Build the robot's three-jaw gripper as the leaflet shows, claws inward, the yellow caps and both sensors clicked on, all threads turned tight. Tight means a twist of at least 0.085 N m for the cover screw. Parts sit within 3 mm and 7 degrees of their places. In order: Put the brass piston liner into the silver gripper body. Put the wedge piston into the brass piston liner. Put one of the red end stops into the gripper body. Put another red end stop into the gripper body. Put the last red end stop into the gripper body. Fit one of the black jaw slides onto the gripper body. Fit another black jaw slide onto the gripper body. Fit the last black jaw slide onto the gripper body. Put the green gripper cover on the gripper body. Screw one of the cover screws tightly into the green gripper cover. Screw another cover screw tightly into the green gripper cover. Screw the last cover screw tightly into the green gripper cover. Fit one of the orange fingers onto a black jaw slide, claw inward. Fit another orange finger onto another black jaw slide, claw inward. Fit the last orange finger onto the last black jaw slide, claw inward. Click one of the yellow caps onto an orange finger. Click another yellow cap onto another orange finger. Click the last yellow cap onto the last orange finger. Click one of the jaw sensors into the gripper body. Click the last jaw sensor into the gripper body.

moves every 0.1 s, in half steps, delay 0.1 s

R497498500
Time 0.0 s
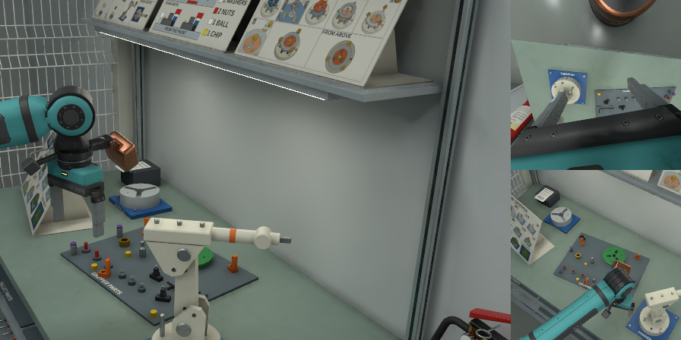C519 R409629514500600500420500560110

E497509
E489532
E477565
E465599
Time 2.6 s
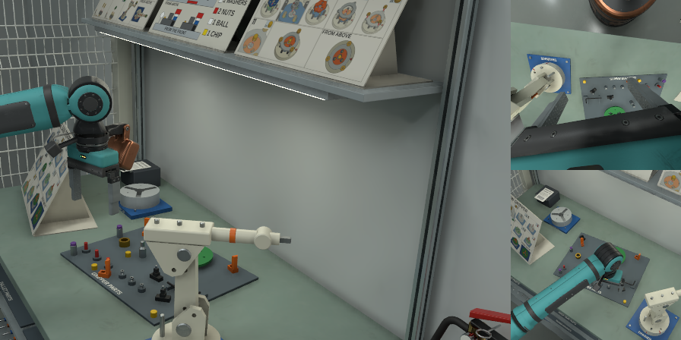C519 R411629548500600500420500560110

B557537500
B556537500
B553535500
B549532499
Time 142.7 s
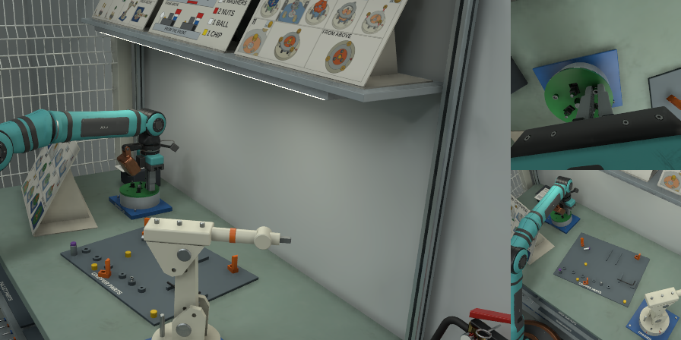C519 R415686712500600499557500418009

hold
R498500499500546500500
R498498499500590500500
R498498499500626500500
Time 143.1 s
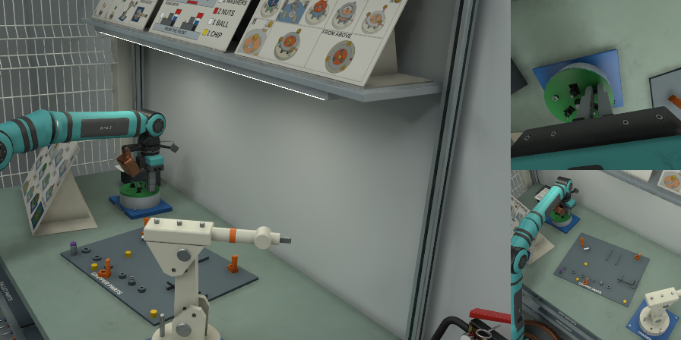C519 R415686712500600500547500412009

R498498499500638500500
R500498498500640498500
R500498498502640498500
R500498498502640500500
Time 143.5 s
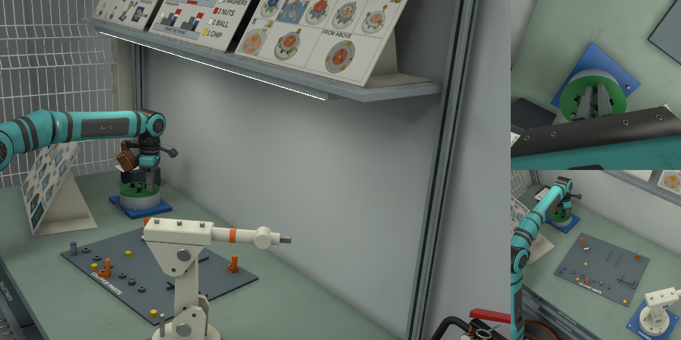C519 R415686712500600500472500404009

R499498498500642500500
R499498498500642500500
R500498497500642500500
R499498497501642498500
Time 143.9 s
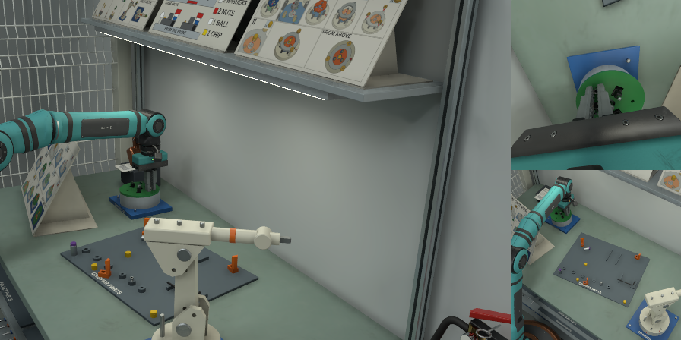C519 R415686712500600500411500455009

R499498497500642500500
R499498496500640500500
R498498496500640500500
R497498497498640499500
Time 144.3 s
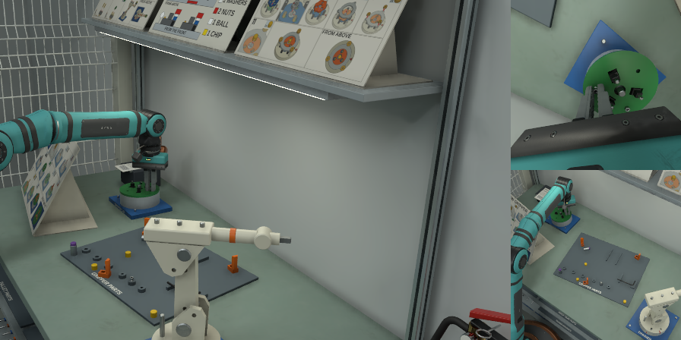C519 R415686712500600501406499534009

R498498496497642499500
R498498497497642500500
R497498497500642500500
R498498496500640500500
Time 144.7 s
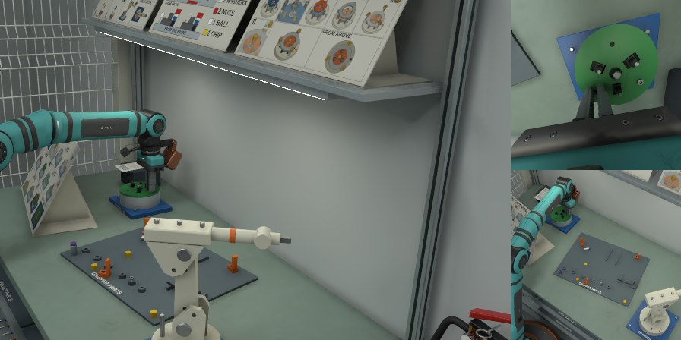C519 R415686712500600500460500592009

R497498497500640500500
R498498498498640500500
R498498498498642500500
R498498499498642501500
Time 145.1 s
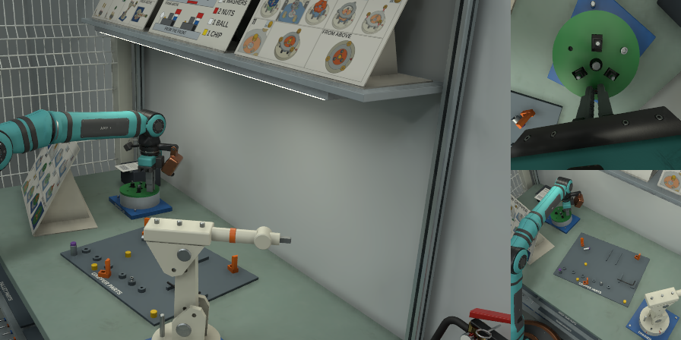C519 R415686712500600500539500592008

R497498499500642500500
R497498500500640500500
R498498499500640500500
R498498499500640500500
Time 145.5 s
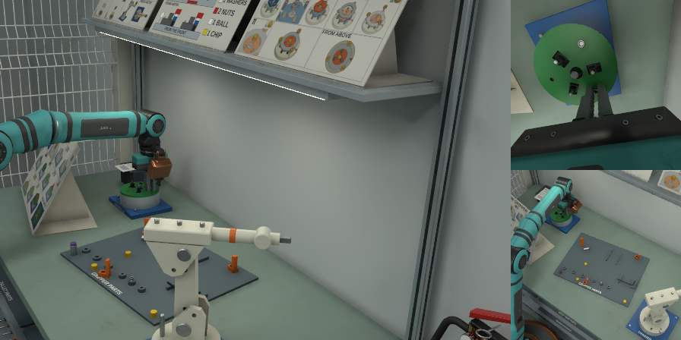C519 R415686712500600500594500535008

R498496499500642500500
R498496498500620500500
R498496498500578500500
hold
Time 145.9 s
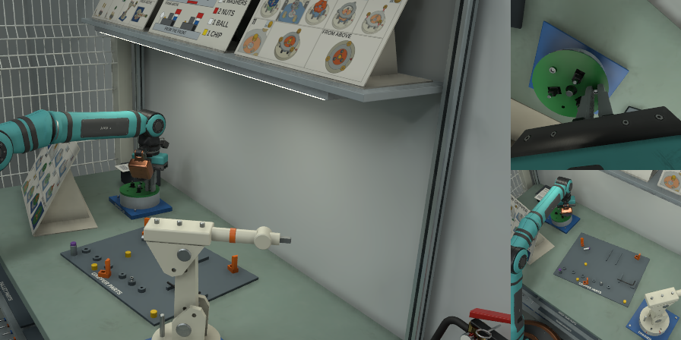C519 R415686712500600500592500461008

hold
hold
hold
R499496498501456502510
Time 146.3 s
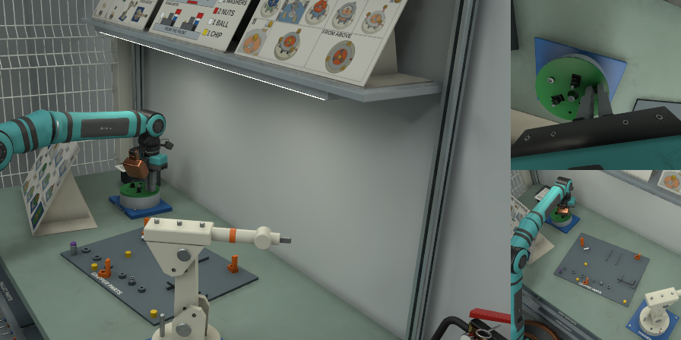C519 R415686712500600500588500453008

R499496498501410502506
R499496498500374500500
R498498501502364499500
R498498500502360500500
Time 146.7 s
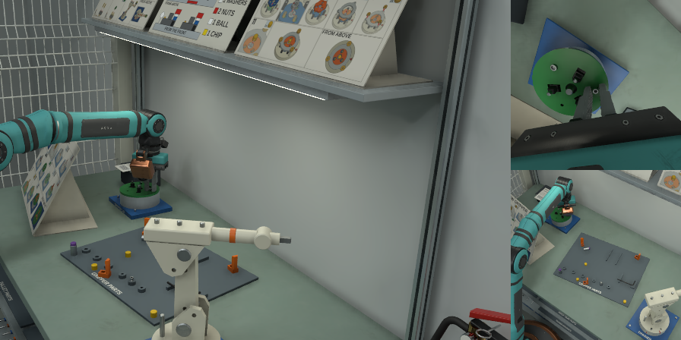C519 R415686712500600500600500500014

R498498500500360500500
R499498497500358500500
R498498499501358498500
R498498499501358498500
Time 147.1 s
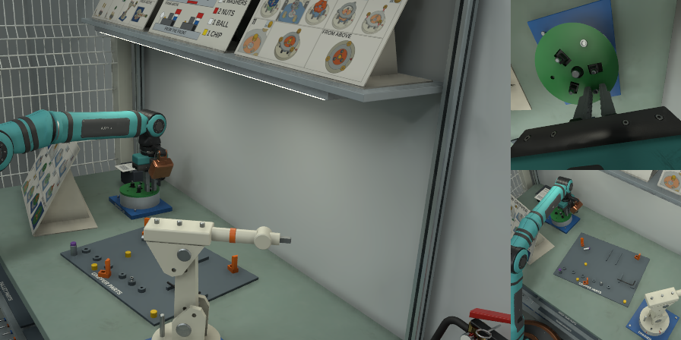C519 R415686712499600500569501572014

R499496498502360499500
R497496499500360500500
R498496499500360500500
R498498498500358500500
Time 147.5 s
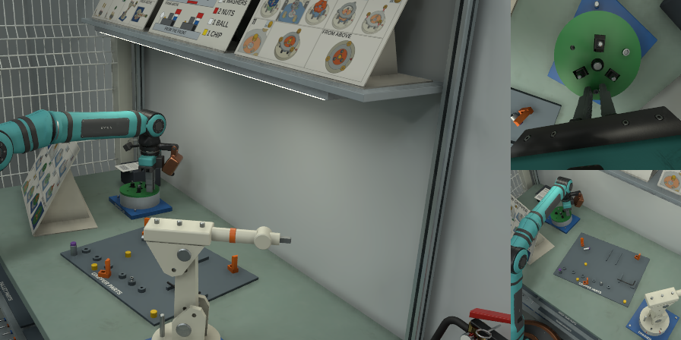C519 R415686712500600500495500600014

R498498498500358500500
R499498497500358500500
R498498499500360500500
R499498499501360501500
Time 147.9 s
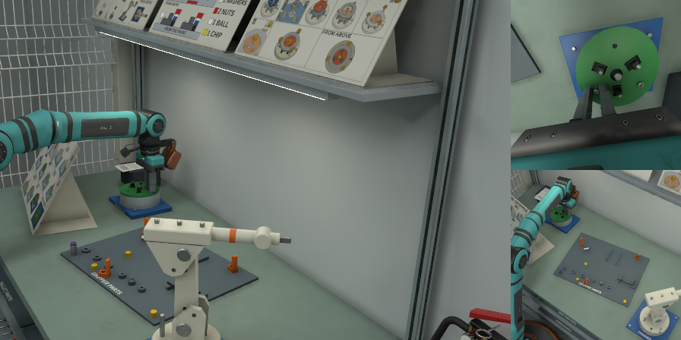C519 R415686712500600499424501565014

R499496498501360502500
R499496498500358500500
R498496500500358500500
R498498500500358500500
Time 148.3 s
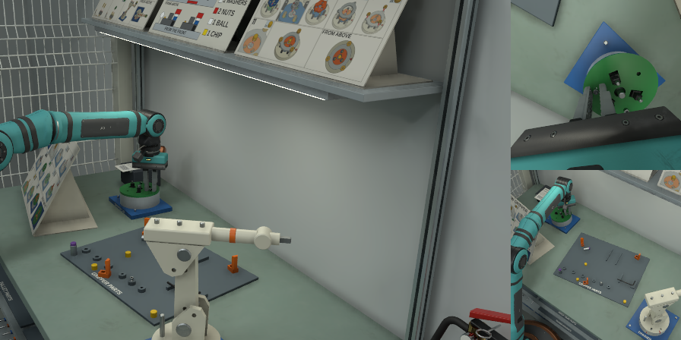C519 R415686712500600500401500489014

R498498500500360500500
R499498497500360500500
R498496499500360500500
R499498499500358500500
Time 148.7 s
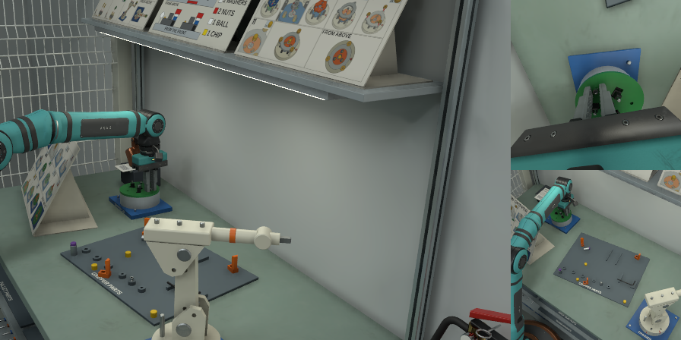C519 R415686712501600500439500421014

R499498498500358500500
R499498498500360500500
R498496498500360500500
R498496500500380500500
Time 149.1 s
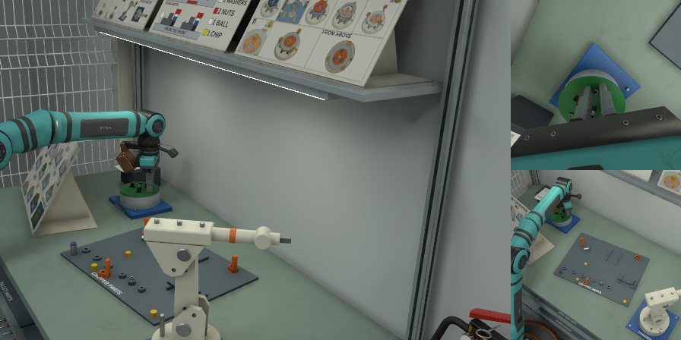C519 R415686712500600500516500401014

R498496499500422500500
hold
R498498499
hold
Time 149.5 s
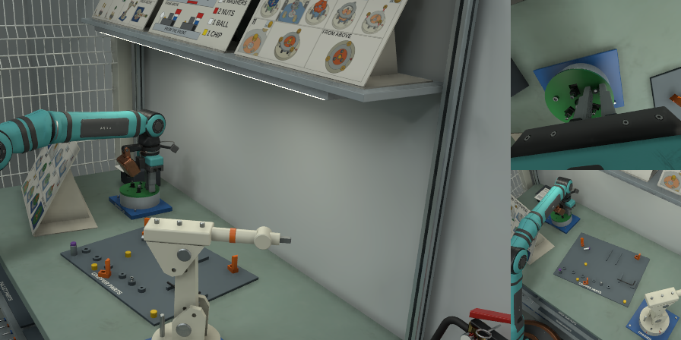C519 R415686712500600501557501418014

hold
R498498499500544500486
R500498500500590500500
R500498500500626500500
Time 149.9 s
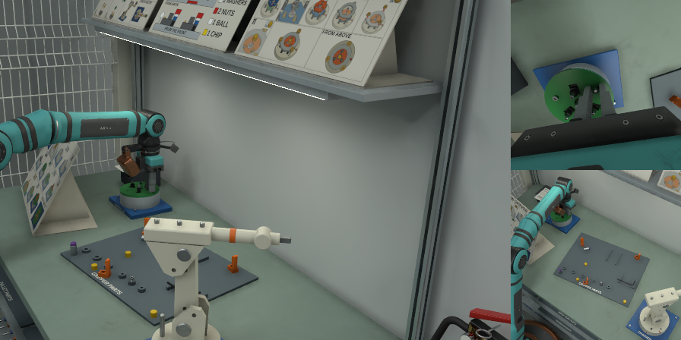C519 R415686712500600501547500412009

R500498500500638500500
R500498500500640500500
R500498498500642500500
R500498498500642500500
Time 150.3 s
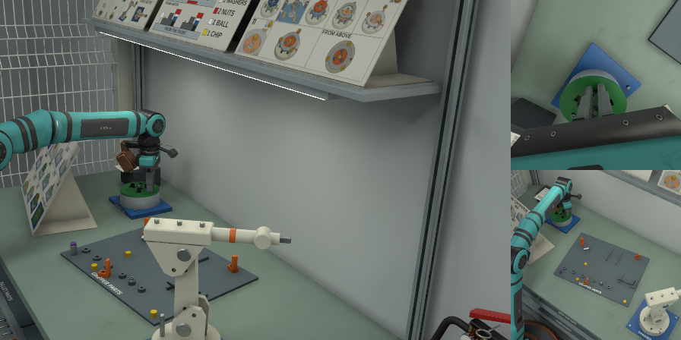C519 R415686712500600500472500404009

R499498498500642500500
R499498498500640500500
R500498497500640500500
R499498497500640500500
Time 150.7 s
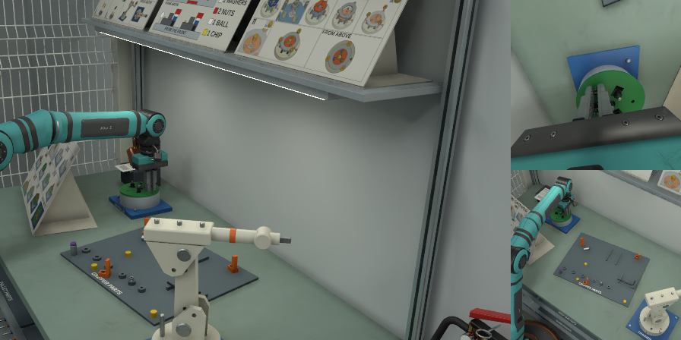C519 R415686712500600500411500455009

R499498497500642500500
R498496498500642498500
R498496498500642498500
R500496498500640498500
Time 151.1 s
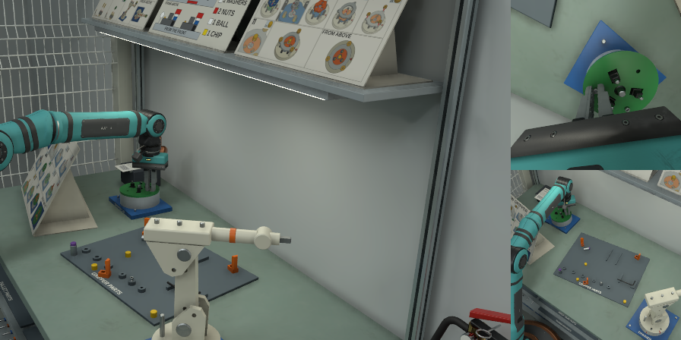C519 R415686712500600500406500534009

R499496498500640500500
R499496498500640500500
R498496499500642500500
R498496499498642499500
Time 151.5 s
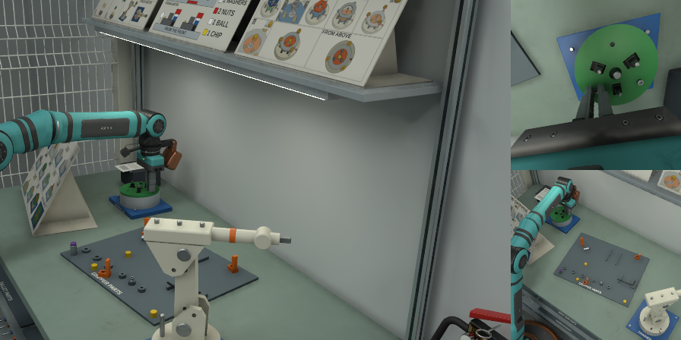C519 R415686712500600500460500591009

R499496497498642499500
R498496498500640500500
R498496498500640500500
R498496499500640500500
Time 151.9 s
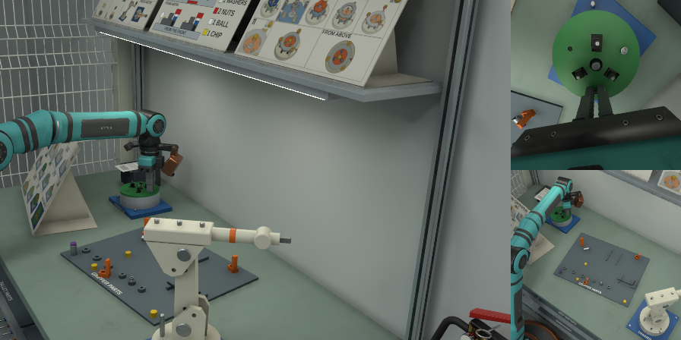C519 R415686712500600500539500592009

R497496499500642500500
R497496500500642500500
R498496499500642500500
R498496499500640500500
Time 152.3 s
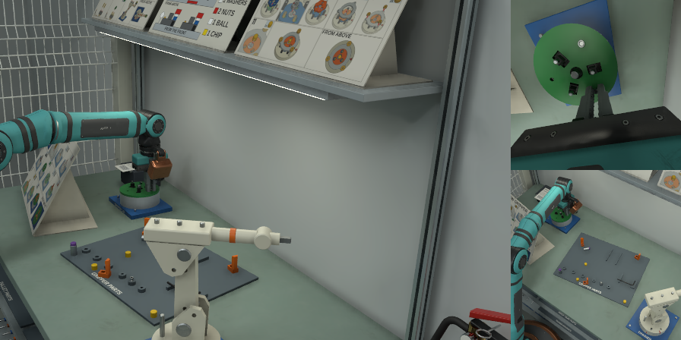C519 R415686712500600500594500535009

R498496499500640500500
R498496500500620500500
R498496500500578502500
R500496500501538502500
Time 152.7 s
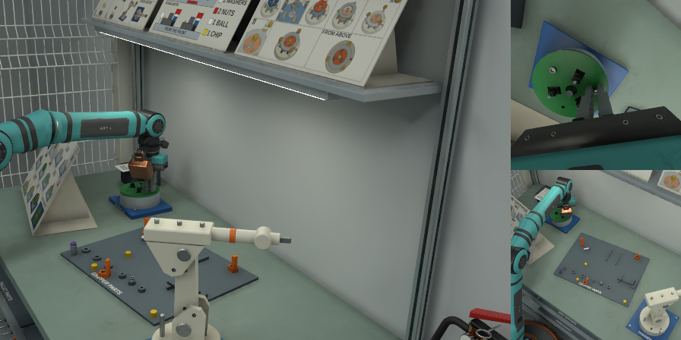C519 R415686712500600500592500461009

hold
hold
hold
R500496500502454499510
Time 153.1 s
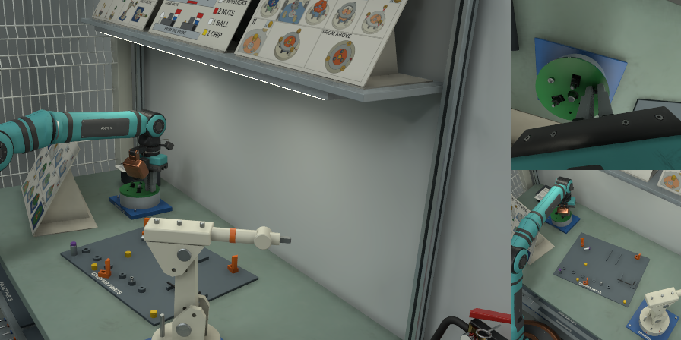C519 R415686712499600500588500452009

R500496500502408499506
R500496500502372499500
R498496499500362500500
R498498498500360500500
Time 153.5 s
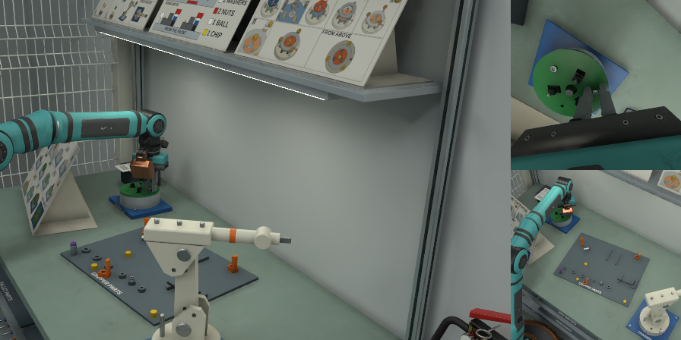C519 R415686712500600500600500500015

R498498498500360500500
R498498499501358498500
R498496499501358498500
R498496499501358498500
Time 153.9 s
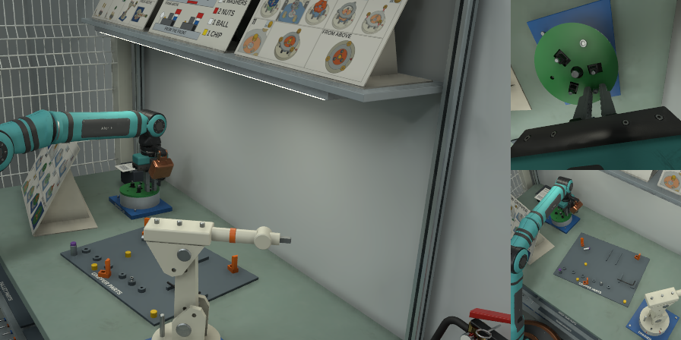C519 R415686712500600500569500572015

R499498498500360500500
R499498498500360500500
R498498499500360500500
R498496498500358500500
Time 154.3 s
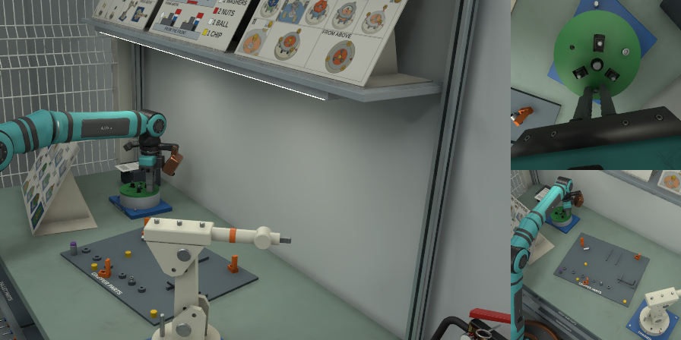C519 R415686712500600500495500600015

R498496498500358500500
R498498499502358501500
R498498499502360501500
R499498499501360501500
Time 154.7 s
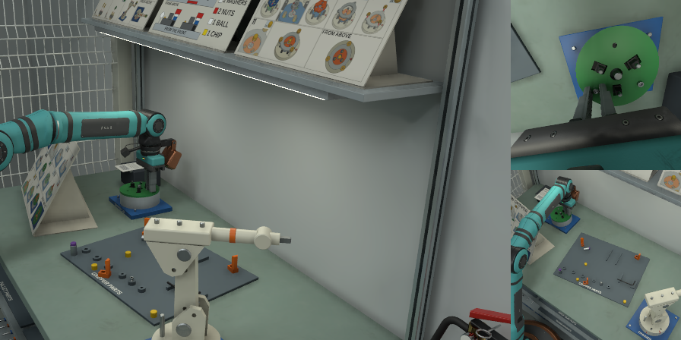C519 R415686712500600500424500565015

R499496498500360500500
R497496499500358500500
R498498498500358500500
R498498498500358500500
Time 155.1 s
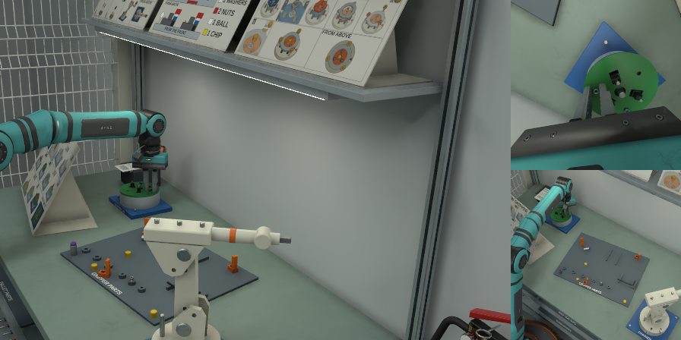C519 R415686712500600500401500489015

R498498498500360500500
R498496499500360500500
R498496499500360500500
R500498500500358500500
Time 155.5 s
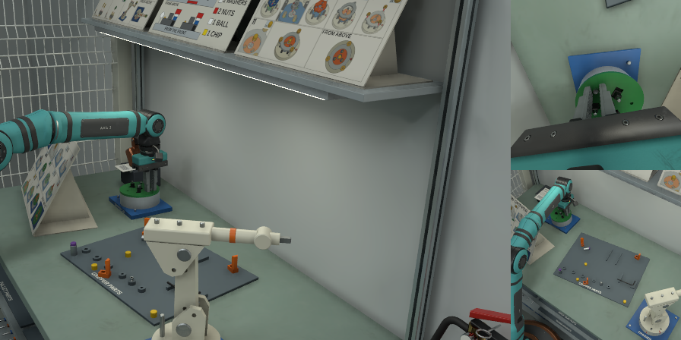C519 R415686712500600500439500421015

R499498498500358500500
R499498498500358500500
R498498498500360500500
R498496500500380500500
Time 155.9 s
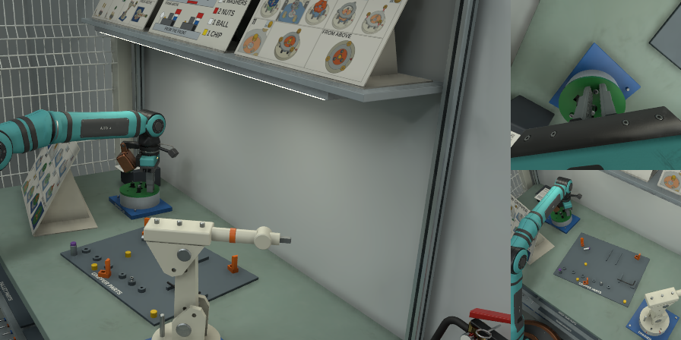C519 R415686712500600500516500401015

R498498499500422500500
hold
R498498499
hold
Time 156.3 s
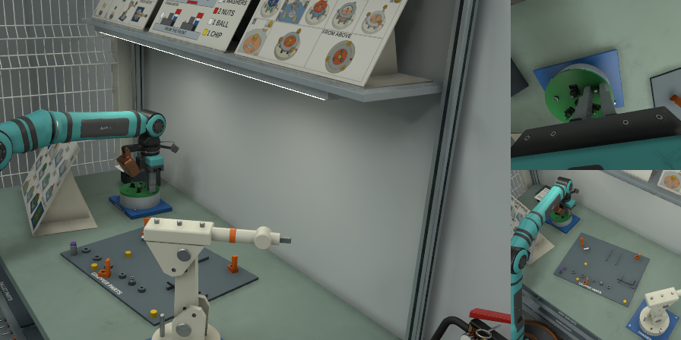C519 R415686712500600501557500418015

hold
R498496499500546500485
R498496499500590500500
R498498499500626500500
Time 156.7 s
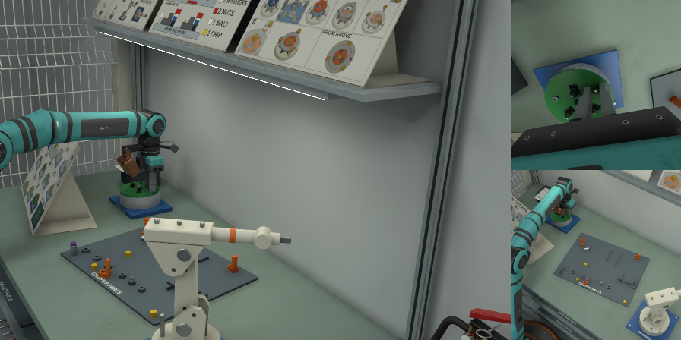C519 R415686712500600501547500412009

R498498499500638500500
R498498500500640500500
R498496498500640500500
R498496498500640500500
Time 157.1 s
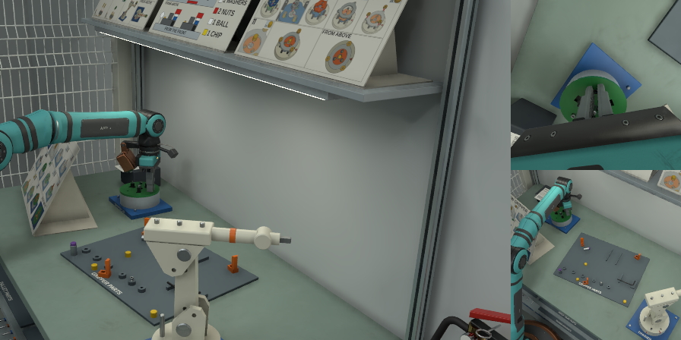C519 R415686712500600500471500404008

R499496498500642500500
R499496498500642500500
R499496499500642500500
R498496499501640498500
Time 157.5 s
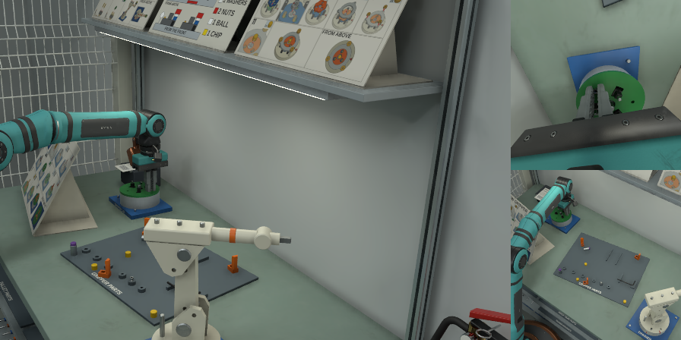C519 R415686712500600500411500455008

R498496499501640498500
R498496500500640498500
R498496500500642500500
R500496498500642500500
